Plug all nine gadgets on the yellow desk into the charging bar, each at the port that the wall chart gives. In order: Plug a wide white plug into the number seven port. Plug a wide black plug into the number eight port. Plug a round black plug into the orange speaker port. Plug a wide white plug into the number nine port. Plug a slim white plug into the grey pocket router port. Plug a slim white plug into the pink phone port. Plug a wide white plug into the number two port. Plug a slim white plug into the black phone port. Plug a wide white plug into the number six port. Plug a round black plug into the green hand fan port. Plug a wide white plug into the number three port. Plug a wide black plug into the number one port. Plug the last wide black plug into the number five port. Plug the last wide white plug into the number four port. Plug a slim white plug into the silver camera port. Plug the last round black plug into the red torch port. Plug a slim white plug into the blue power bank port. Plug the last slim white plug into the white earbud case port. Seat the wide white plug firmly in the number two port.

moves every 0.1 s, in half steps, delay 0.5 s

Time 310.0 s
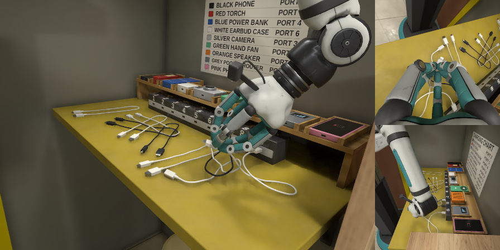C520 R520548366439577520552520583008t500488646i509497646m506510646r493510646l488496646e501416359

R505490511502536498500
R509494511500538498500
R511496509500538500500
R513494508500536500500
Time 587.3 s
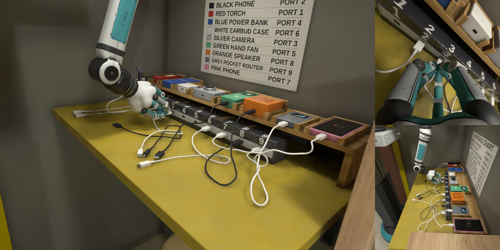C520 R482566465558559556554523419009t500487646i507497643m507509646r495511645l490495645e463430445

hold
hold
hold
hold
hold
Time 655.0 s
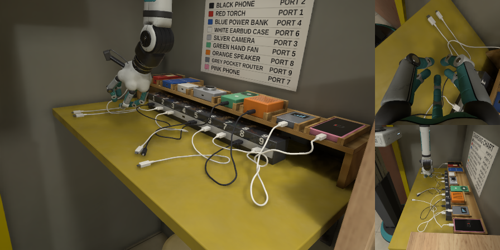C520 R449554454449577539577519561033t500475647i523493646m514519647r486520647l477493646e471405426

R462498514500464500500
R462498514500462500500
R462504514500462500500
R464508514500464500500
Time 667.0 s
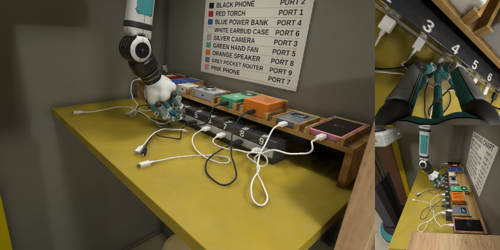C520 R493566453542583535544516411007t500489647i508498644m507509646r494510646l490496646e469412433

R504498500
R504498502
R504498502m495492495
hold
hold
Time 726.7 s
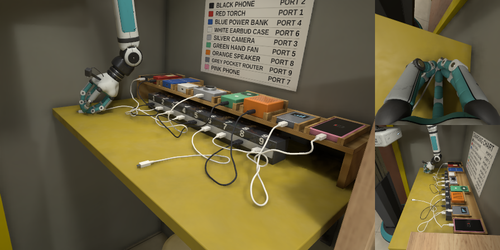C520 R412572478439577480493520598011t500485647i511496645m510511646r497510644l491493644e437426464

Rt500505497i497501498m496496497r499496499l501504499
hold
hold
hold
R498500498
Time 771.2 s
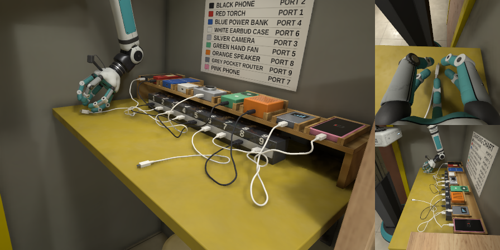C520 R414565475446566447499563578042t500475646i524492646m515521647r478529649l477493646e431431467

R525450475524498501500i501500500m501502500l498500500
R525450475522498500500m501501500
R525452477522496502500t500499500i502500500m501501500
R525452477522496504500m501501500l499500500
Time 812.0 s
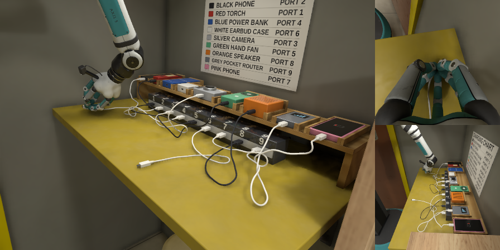C520 R416567477434573520542514590007t500488646i510496644m506508645r493511645l491496645e427437414

R504492500500536504500
R506490501498536502500
R504492498498534502500
R504492500500534502500
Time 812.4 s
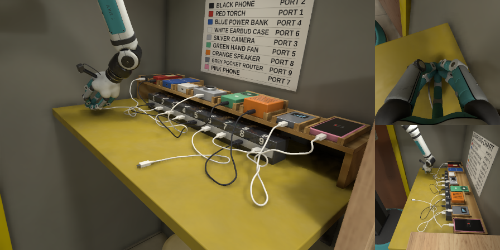C520 R417566478439573531559516579007t500488646i510496644m506507645r493511645l491496644e428432414

R504492500500534504500
R504490500500534504500
R504492500500534502500
R504492500500534502500
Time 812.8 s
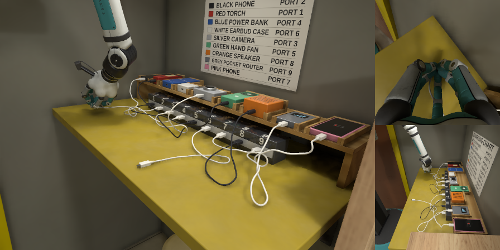C520 R418565479448572546578519560007t500488646i510496644m506507645r493511645l491496644e429427413

R506490499499530506500
R508490499497526508500
R510490499497522510500
R510490497495520511500
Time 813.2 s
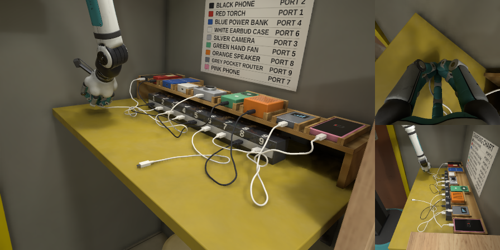C520 R419563480460571558590521537007t500488646i510496644m506507645r493511645l491496644e427423414

R513488495495520511500
R512488497496518514500
R512488497496518514500
R513490495496518514500
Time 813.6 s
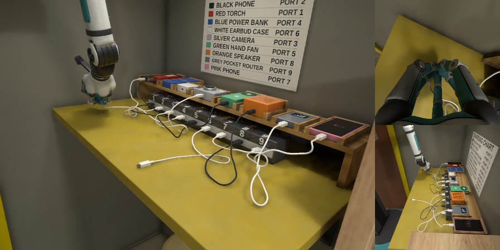C520 R421562480468570564595527518007t500488646i510496644m506507645r493511645l491496644e426420414

R513490495498518514500
R513490495500518514500
R513488495500518514500
R512488497500518514500
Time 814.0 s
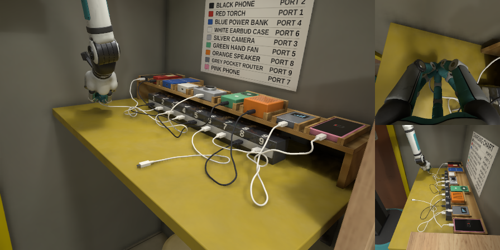C520 R424560480471570565593537503007t500488646i510496644m506507645r493511645l491496644e427419413

R514488498502518514500
R515490496505518513500
R513490495505518513500
R511490495504518515500
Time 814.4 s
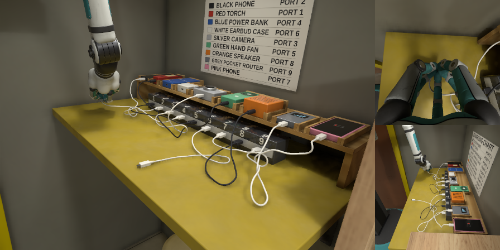C520 R427558480472567569588547490007t500488646i510496644m506507645r493511645l491496644e429418412

R513490495504518515500
R513490495507520513500
R513490495507520511500
R511490495507518511500
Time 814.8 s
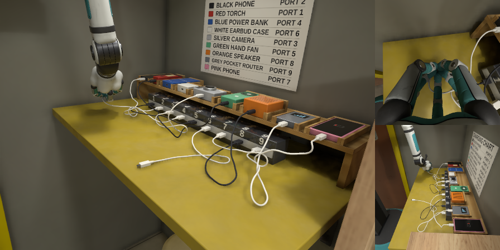C520 R430556480476563574580556479007t500489646i510496644m506507645r493511645l491496644e431418411

R511490495509518511500
R513490495509518511500
R508492497507514509500
R504494496506508505500
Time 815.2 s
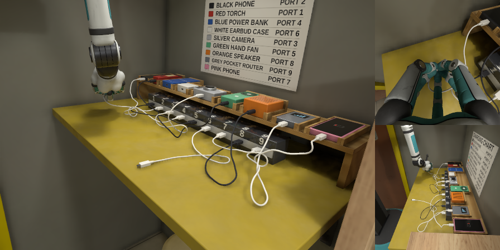C520 R433554480481558579570565470007t500489646i510496644m506508645r493511645l491496644e432419410

R502496498504504502500
R500496498
hold
hold
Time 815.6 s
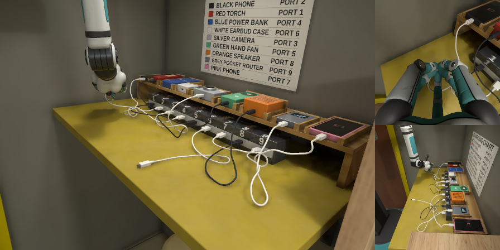C520 R436552480487552585561572466007t500489646i510496644m506508645r493511645l491496644e433420410

hold
hold
hold
hold
hold
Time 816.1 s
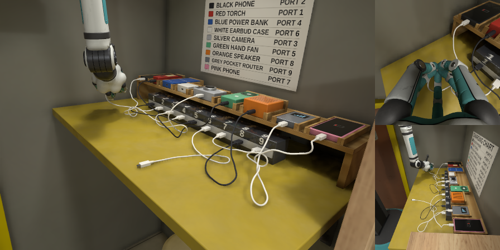C520 R436552480488550586559573466007t500489646i510496644m506508645r493511645l491496644e433420410

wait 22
R504496496500502504500
R510494497499504510500
R519492496500506516500
R525490497500508522500
R527488497501510526500
R527488497503510527500
R527488495503510527500
R527488495505512527500
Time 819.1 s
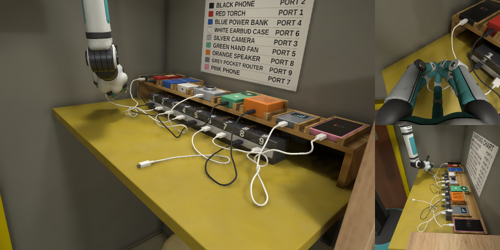C520 R438551480487550586553577464007t500489646i510496644m506508645r493511645l491496644e434420408

R527490495507514527500
R527490497509514527500
R527488495509514525500
R527488495511514525500
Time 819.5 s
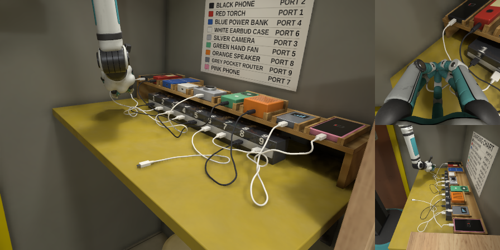C520 R444549479483546587534586462007t500489646i510496644m506508645r493511645l491496644e439421405

R527490497513516526500
R528492497513516526500
R534492500513516526500
R540494503511514523500
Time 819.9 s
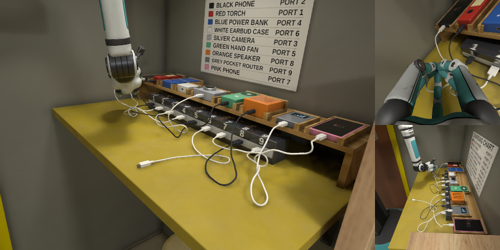C520 R450547479484537592511593464007t500489646i510496644m506508645r493511645l491496644e442425402

R546496505511512523500
R551498508511510523500
R551500510512510521500
R547498509510512519500
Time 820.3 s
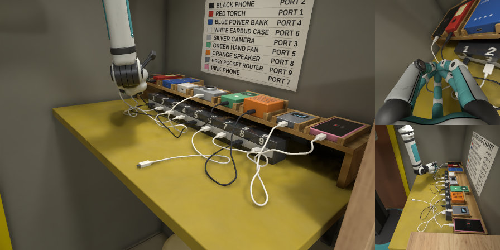C520 R457545479489526596488596473007t500489646i510496644m506508645r493511645l491496644e445430400

R536498506508510515500
R522498502507506511500
R510498499
hold
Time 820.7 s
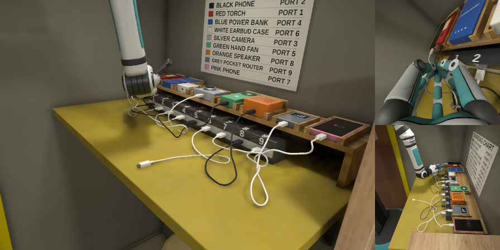C520 R468544482493516599470594483007t500489646i510496644m506508645r493511645l491496644e448438397

hold
hold
hold
hold
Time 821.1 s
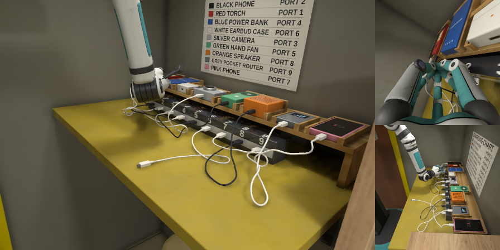C520 R474545483497511599461591489007t500489646i510496644m506508645r493511645l491496644e448442396

hold
hold
hold
hold
hold
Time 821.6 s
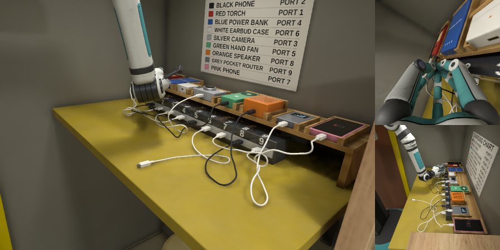C520 R474544483497511599461591489007t500489646i510496644m506508645r493511645l491496644e448442396

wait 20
R506498499
R512500501
R516504502500502500500
R518506502
R512506501
R504508500
R500510498
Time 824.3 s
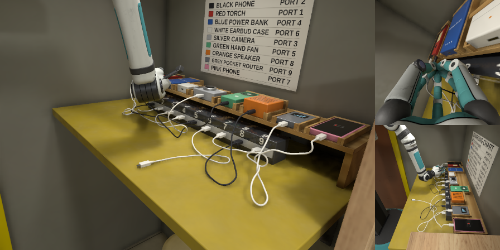C520 R475545484497511599461591489007t500489646i510496644m506508645r493511645l491496644e448443396

R500510496
R498510496
R496510496
R498508496
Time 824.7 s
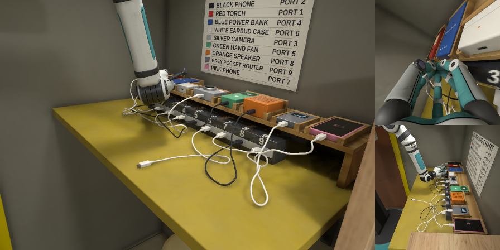C520 R478546485498511599461591489007t500489646i510496644m506508645r493511645l491496644e448446395

R498508496
R498510498
R500510498
R500506498
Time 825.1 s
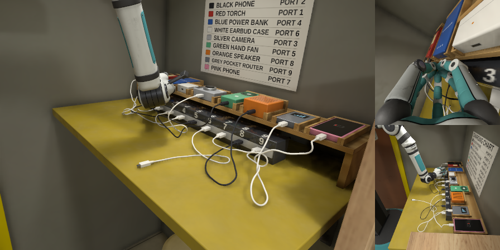C520 R478549484498511599461591489007t500489646i510496644m506507645r494511645l491496644e448449395

R500504498
hold
hold
R498492496
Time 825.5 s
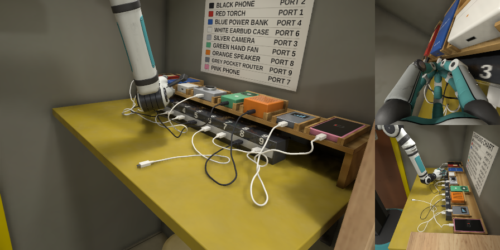C520 R478552484498511599461591489007t500489646i510496644m506507645r494511645l490496645e448452395

R498486496
R497482494
R495482493
R495482493
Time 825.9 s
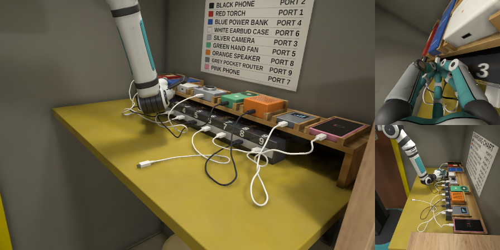C520 R478553484498511599461591489007t500489646i510496644m506507645r494511645l491496644e448453395

R495486493
R498490496
hold
Rt500503499i499501500m499499499r502496498l501501500
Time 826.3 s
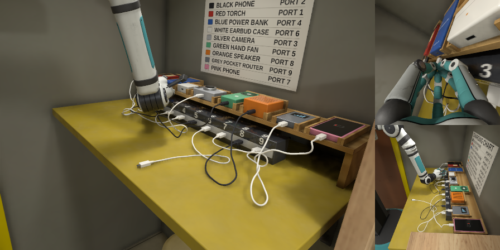C520 R477550484498511599461591489007t500489646i510496644m506507645r494511646l491496644e448449395

Rt500502499i500501500r501497498
Rl501501500
Rm499499499
Rr502496498
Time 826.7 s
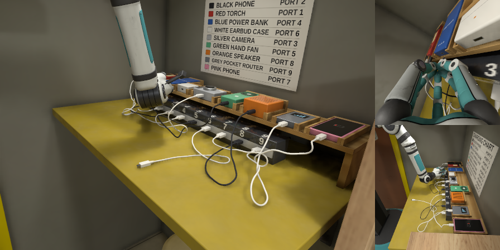C520 R476548483498511599461591489007t500489646i510496644m506507645r493511646l491496644e448447395

hold
hold
hold
hold
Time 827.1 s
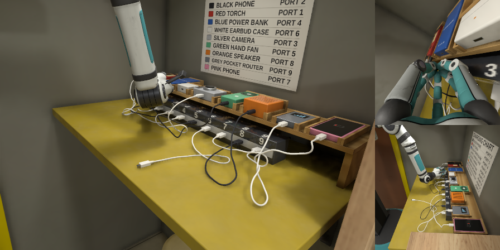C520 R477548483498511599461591489008t500488646i511496645m506508645r493511646l490497645e448447395

hold
hold
hold
hold
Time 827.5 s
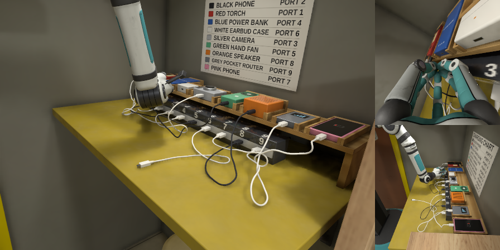C520 R476548483498511599461591489008t500488646i511496645m506508645r493511646l490497645e448447395

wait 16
R500492498
R502488500
R506488503
R506490505502498502500
R506494503
R504502500500500500500
R502506498
R498508496
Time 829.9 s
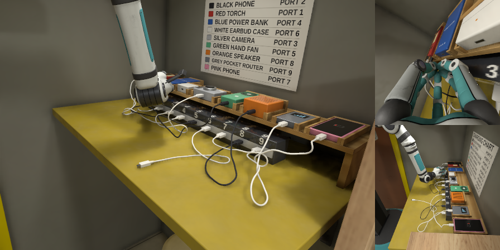C520 R477547484498511599461591489008t500488646i511496645m506508645r493511646l490497645e448446395

R498510496
R498510496
R498508496
R498508496
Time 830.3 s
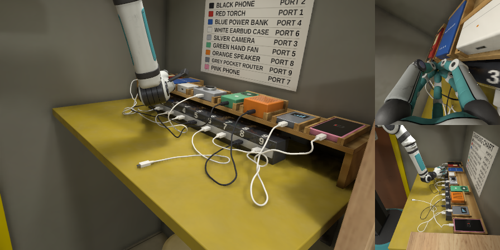C520 R478547485497511599461591489008t500488646i511496645m506508645r493511646l490497645e448447395

R498506496
R498504496
Rt500506497i495502497m497495497r504493496l505502497
Ri494502497m496495497r504493496l506502497
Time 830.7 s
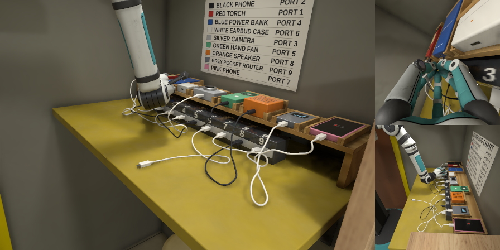C520 R478550484497511599461591489008t500488646i511496645m506508645r493511646l490497645e448450395

Rr504493496
R500498498t500500501i503499502m501502502r498501501l496499502
Ri500500502m501501502
Rt500502499i500501500m499499500r501498499l501500500
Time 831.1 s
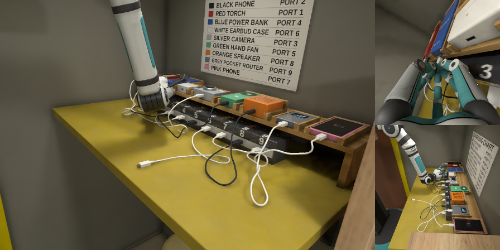C520 R477551484497511599461591489008t500488646i511496645m506508645r493511646l490497645e448451395

Rt500507496i493503496m496494495r505493495l508502496
Rt500502499i498501500m500499500r502497500l502500500
Rt500502499i499500499m499498499r501498499l501500499
Rt500505497i494502497m496494497r504495497l505501497
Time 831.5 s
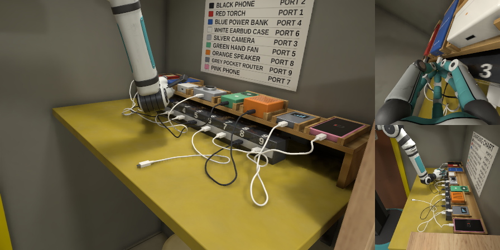C520 R477551484497511599461591489008t500488647i512496645m506509646r492511646l489497645e448451395

Rt500507496i492503495m494492495r505493495l508502495
Rt500506497i494502497m496494496r504494496l506502497
hold
hold
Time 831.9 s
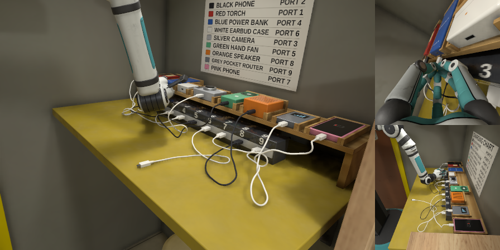C520 R477551484497511599461591489008t500489647i511496646m506509646r492511646l490497646e448451395

hold
hold
R496496496
R493494493
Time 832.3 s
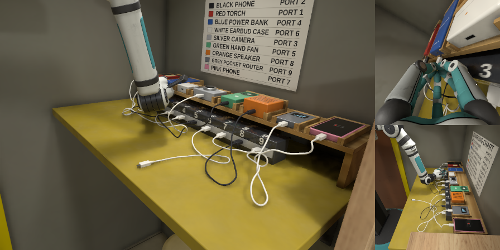C520 R477551484497511599461591489005t500490646i510496645m505507646r492510646l490497645e448451395

R483490488500500498500i494502496m496494496l506501496
R476486483498498496500t500506497i493503496r505494496l507502496
R462484484493494489500
R449484486490490481500t500503499i497501499m498497498r503497498l503500499
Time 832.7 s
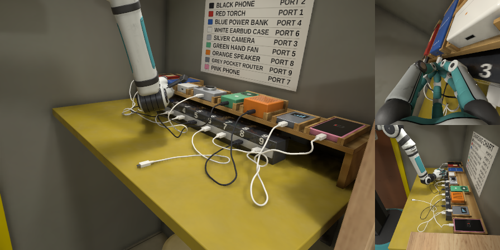C520 R477551484498511599461591489005t500490646i510496645m505507645r493510646l490497645e448451395

R439482487489486475500i498501499m499497499r502498499l502500499
R433482488487486472500t500506497i493502497m496494496r504494496l506501497
R439486491485486472500t500500499i499500501m501501501r501499501l500500501
R448492494483484474500t500499500
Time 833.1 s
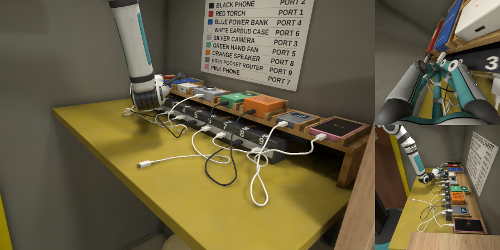C520 R472549481496513599465593486005t500490646i510497645m505507645r493510646l491498645e448445396

R460500497481486476500t500500499
R466504500478486477500t500501500r502498499l501500500
R468506500478486477500
R470506499480488478500
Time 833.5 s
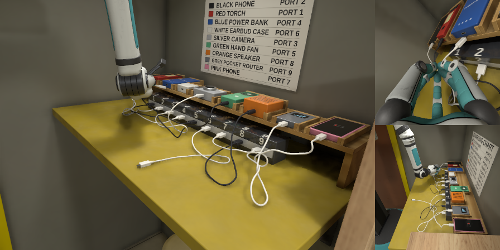C520 R458546479491525596486596474006t500490647i511496646m505508646r492510646l490497646e445432400

R470506499482490478500t500502499
R468506500483490476500
R468506500485490474500
R468508500485490474500
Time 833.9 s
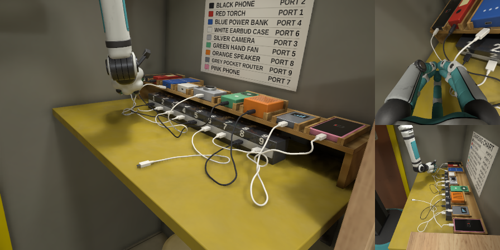C520 R450548479487542590507591459009t500488647i512496647m507509647r492511648l489497647e441423404

R470508501487492476500
R470506499487492476500
R474506499488488479500
R480506500490484483500
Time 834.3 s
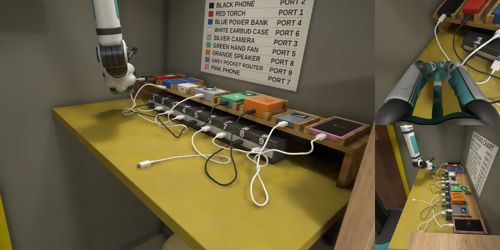C520 R443550480489555583527582449008t500488647i512496647m507509647r493511648l489497647e435417408

R484506498492482485500
R486504498492480485500
R486504498492478485500
R486504500491478487500
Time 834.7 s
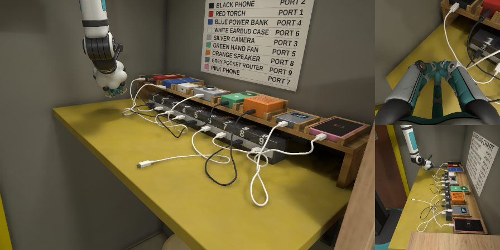C520 R436553480494565576545570444008t500488647i512496647m507509647r493511648l489497647e428413411

R486504500493478487500
R486506498496478485500
R486506496496478485500
R486506496496480485500
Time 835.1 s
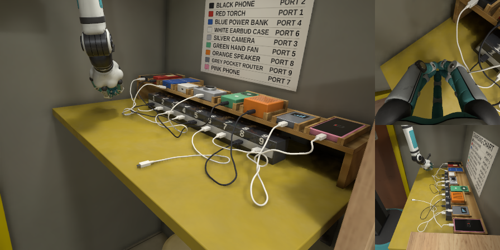C520 R433555480491571570561560448008t500488647i512496647m507509647r493511648l489497647e426412412

R486504498498480486500
R486504498498478484500
R486506498500478484500
R486506500500480486500
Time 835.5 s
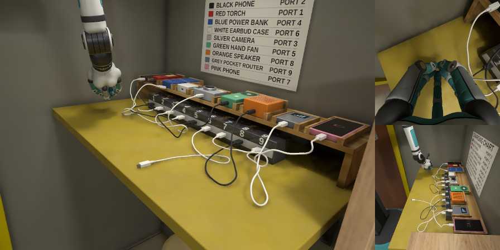C520 R430557480487575565575550457008t500488647i512496647m507509647r493511648l489497647e424412413

R486506498502480486500
R486506498504480484500
R484506496504480486500
R484506496504480486500
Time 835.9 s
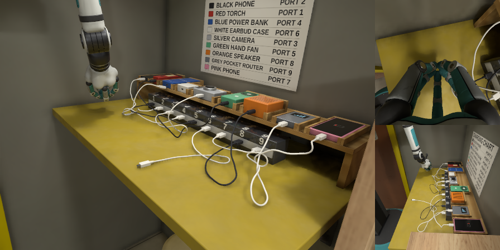C520 R427558480486577562586540470008t500488647i512496647m507509647r493511648l489497647e422412414

R486506496504480486500
R486506496506478487500
R488506497505474491500
R491504495503472494500
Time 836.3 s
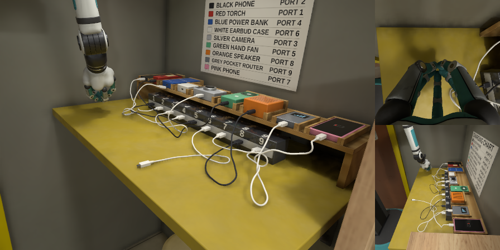C520 R424560481485578561594530484008t500488647i512496647m507509647r493511648l489497647e420413416

R495504493502468498500
R495504493502464500500
R493506491500464500500
R493504491500464500500
